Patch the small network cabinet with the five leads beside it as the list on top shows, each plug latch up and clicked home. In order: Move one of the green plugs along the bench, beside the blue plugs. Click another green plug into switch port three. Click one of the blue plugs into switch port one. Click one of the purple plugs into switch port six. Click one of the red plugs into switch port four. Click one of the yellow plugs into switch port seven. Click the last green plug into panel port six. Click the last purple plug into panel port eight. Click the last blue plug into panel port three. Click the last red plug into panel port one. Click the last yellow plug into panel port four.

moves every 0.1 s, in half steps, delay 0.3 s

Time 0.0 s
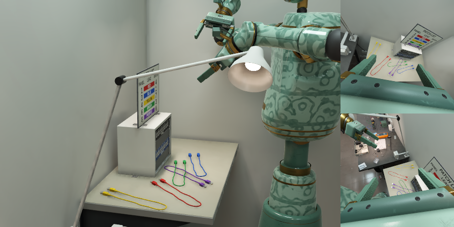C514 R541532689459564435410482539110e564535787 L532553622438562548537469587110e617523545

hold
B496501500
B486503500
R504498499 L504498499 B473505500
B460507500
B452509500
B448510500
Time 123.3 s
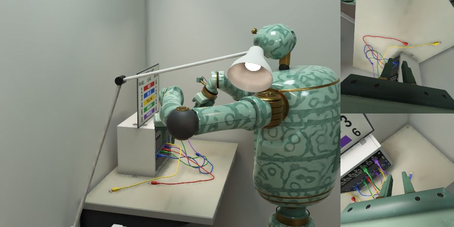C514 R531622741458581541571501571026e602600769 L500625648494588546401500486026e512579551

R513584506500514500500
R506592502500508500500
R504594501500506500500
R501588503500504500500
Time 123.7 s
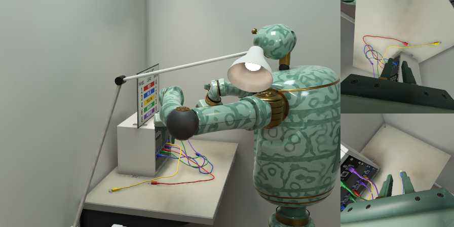C514 R537635746470582549586500552026e605602769 L500625648494588546401500486026e512579551

R501574504500502500500
R501558504500502500500e513536486
R499538504e510528489
R499520502
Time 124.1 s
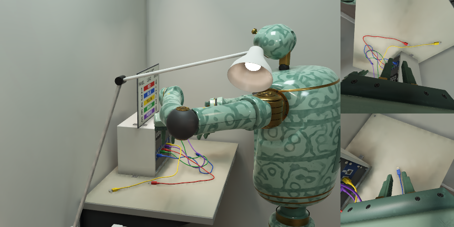C514 R538655746473582550588500548026e608613766 L500625648494588546401500486026e512579551

R499508502
R502502501
hold
hold
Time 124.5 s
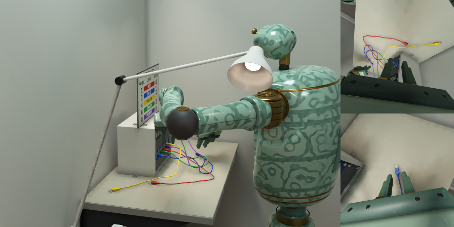C514 R537663747473582551588500547026e609617764 L500625648494588546401500486026e512579551

R497506503
R493516508
R491528514500498500500
R490534516500496500500
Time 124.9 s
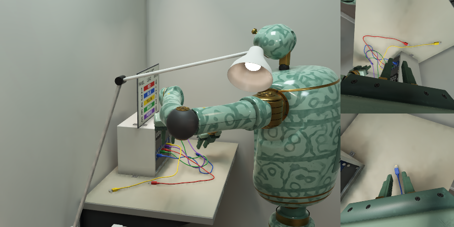C514 R537663747473582551588500547026e609617764 L500625648494588546401500486026e512579551

R492532512
R496526507
R499518504
R500510500
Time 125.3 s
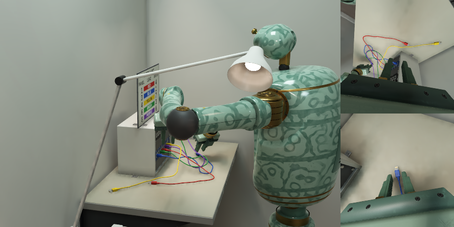C514 R535670750473582550588500548026e610619763 L500625648494588546401500486026e512579551

hold
hold
R503498499500500500474
hold
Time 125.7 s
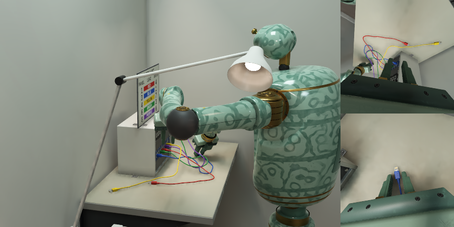C514 R535673751472582550587500549026e610620763 L500625648494588546401500486026e512579551

R500500500
hold
R500500500
hold
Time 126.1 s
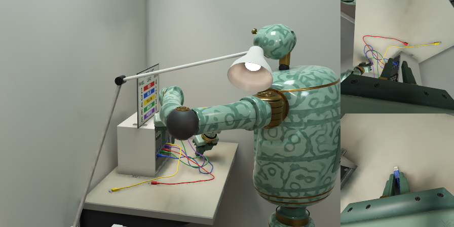C514 R535673751472582550587500549012e610620763 L500625648494588546401500486026e512579551

hold
R500490500
R500478500
R500460500
R501440498500498500500
R499420497500496500500
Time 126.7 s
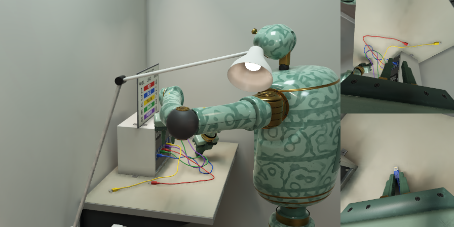C514 R535671751472582550587500549012e610619763 L500625648494588546401500486026e512579551

R497406497500496500500
R497398497500496500500
R497394497500496500500
R496398494501494498500
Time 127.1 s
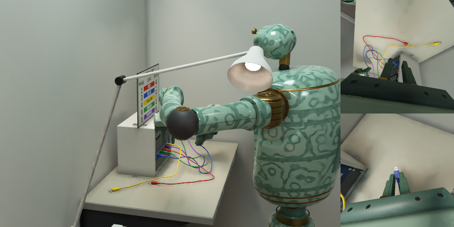C514 R534654750471582549586500551012e609613766 L500625648494588546401500486026e512579551

R492402487501492498500
R482420471500488500500
R474442453500482500500
R461466434500476500500
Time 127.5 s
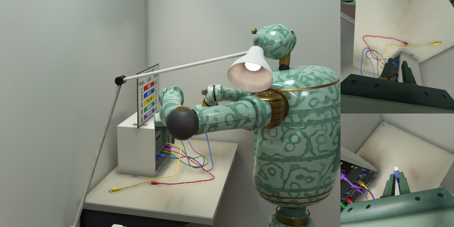C514 R533632749469582548583500555012e604601769 L500625648494588546401500486026e512579551

R452484418500472500500
R447496408500470500500
R446498404499466502500e440528448
R448500404499460502500
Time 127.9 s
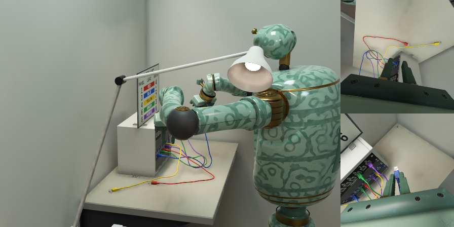C514 R525624735461582542573499569012e593597765 L500625648494588546401500486026e512579551

R447502406500454500500
R449508419500452500500
R453516433497456501500
R458524456497466501500
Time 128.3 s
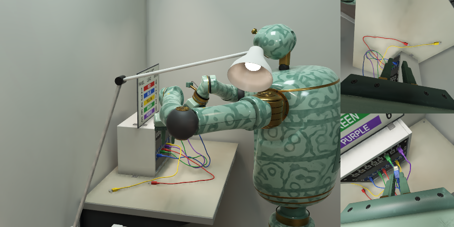C514 R513624714451582529549499587012e580603753 L500625648494588546401500486026e512579551

R463528477499478502500e498538474
R471526492499488502500
R480520504
R488510504
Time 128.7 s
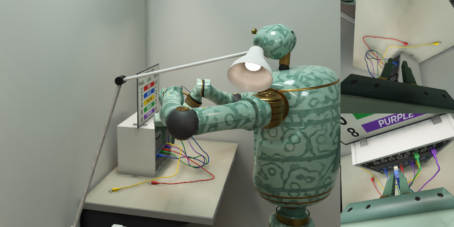C514 R503628703445582514525500597012e578611745 L500625648494588546401500486026e512579551

R493502502
hold
hold
hold
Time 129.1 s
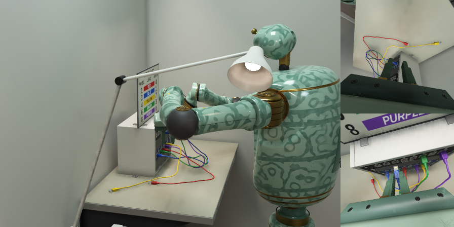C514 R500631703444582513523500597012e578613744 L500625648494588546401500486026e512580551

R497502503
R492504506497502501500
R488502504
R486500504
R486500504
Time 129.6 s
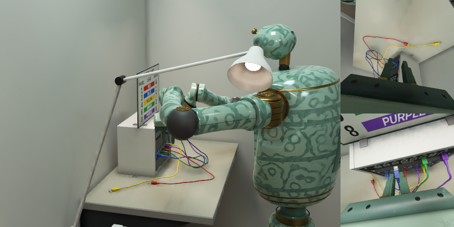C514 R499631704444582513524501597012e578613744 L500625648494588546401500486026e512580551

R489500502
hold
hold
R490502503
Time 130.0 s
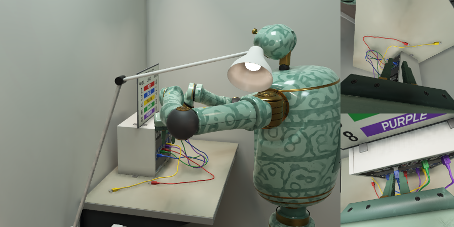C514 R496631704444582513524501597012e577613743 L500624648493588546401500486026e512579551

R486502504
R482502504
R479502506
R475502506
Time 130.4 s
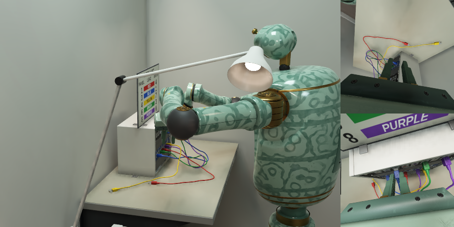C514 R495631705444582513524501597012e576613743 L500624648493588546401500486026e512580551

R472502507
R479502506
R478502507501500504500
hold
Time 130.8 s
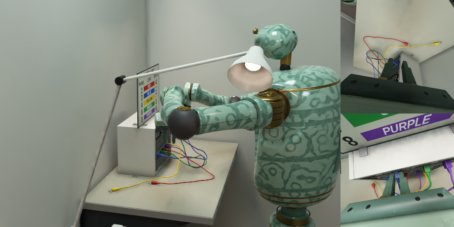C514 R494631705446583512524501597013e575612742 L501624648493588546401500486026e512580551

hold
R484502503
R490502503
R497500501
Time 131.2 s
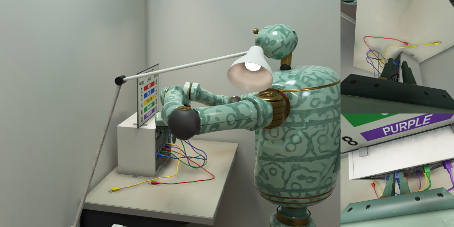C514 R494631705446583512523501597012e575612742 L501624648493588546401500486026e512580551

R503500499
R503500499
R503500497
hold
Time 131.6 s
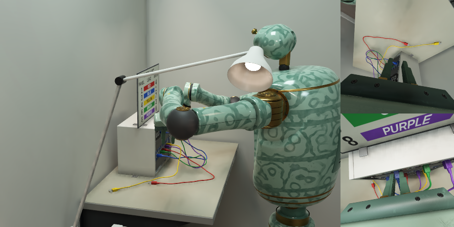C514 R494631705445582512523501597012e576612743 L500625648494588546401500485026e512580551

hold
R504500499500500500510
R504500499500500500504
hold
hold
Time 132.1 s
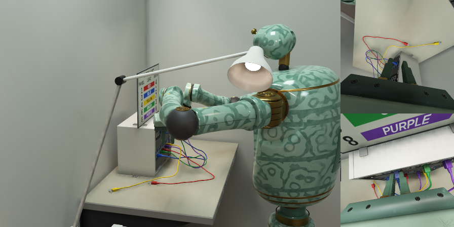C514 R494631705444582513523501597012e576613743 L500625648494588546401500486026e512580551

hold
hold
R503492499 L502504501496506499500
R504484499 L501510503492514499500
R511474499 L500518506485526499500
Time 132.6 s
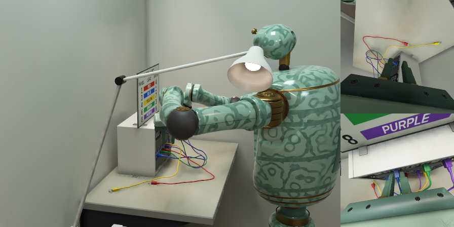C514 R494632705444582513523501597016e576613743 L500625648494588546401500486026e512580551

R520466503500502500500 L499524508477536501500
R530464517499506497500 L499530510472544503500
R537466534499510497500 L498534512466552506500
R539476553499516496500e523486533 L496536511465554509500
